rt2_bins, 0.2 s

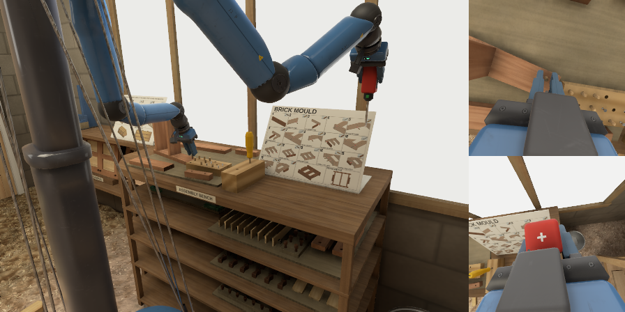R 717 -338 391, 68 18 -71, 25 -97 0, 46. L 486 359 59, 37 11 -92, 26 -97 -1, 16. Base. Camera -261 -782 455, 63 72 -30, 74 -67 -3

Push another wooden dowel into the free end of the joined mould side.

0 128 128 128 128 128 128 156 130 129 134 123 144 128 211 128 128 128
